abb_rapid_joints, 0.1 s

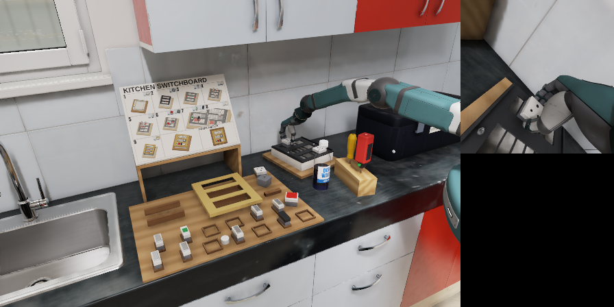R joints 35 74 40 28 -2, 717 -447 85, 1 -3 -100, 83 -55 3, 40, tips 15 18 125, 21 73 126, 4 74 126. Torso joints 698. Base. Camera 331 854 652, 43 -80 -42, -89 -45 -6
MoveAbsJ [35.2,74.0,39.8,27.7,-1.9], vmax, fine, tool0;
g_MoveTo 40.2;
Set_thumb [15.5,18.4,124.6];
Set_index [21.2,73.1,125.6];
Set_middle [4.1,74.3,125.7];
Set_torso [698.3];
Set_base [0.0,0.0,0.0];

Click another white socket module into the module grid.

MoveAbsJ [35.3,75.2,38.8,27.4,-1.9], vmax, fine, tool0;
g_MoveTo 25.0;
Set_thumb [17.5,37.4,120.6];
Set_index [21.2,59.1,122.6];
Set_middle [3.3,69.3,124.7];
Set_base [0.1,0.0,0.0];
